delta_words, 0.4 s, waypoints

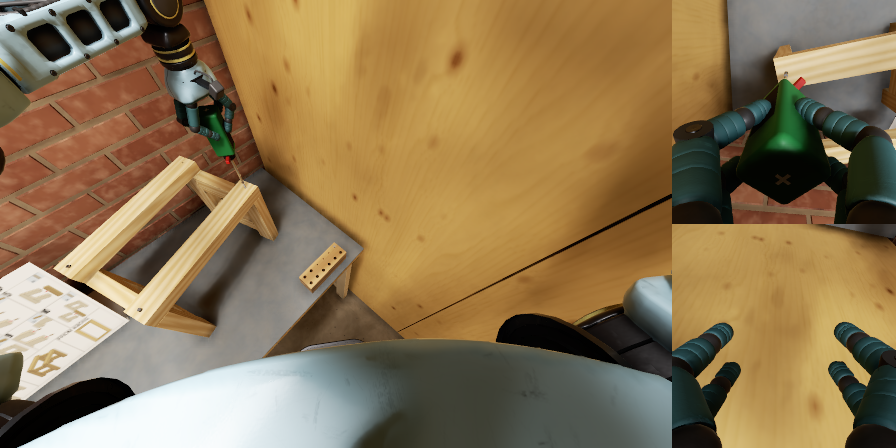R 9 38 327, 23 90 38, -85 -1 53, 78, tips 19 -47 131, 19 47 131, -19 47 131, -19 -47 131. L -267 336 447, 0 100 2, -59 2 -80, 16, tips 21 15 128, 19 -17 129, -19 -16 129, -19 17 129. Base. Camera 1596, 0 86 51, 100 0 0

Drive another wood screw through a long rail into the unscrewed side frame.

R near 1 tipaway 0 close 1t500500500i500500500m500500500r500500500 L up 1 near 1 ccw 17 close 14t498465476i500549453m500549453r500450453 B500500500
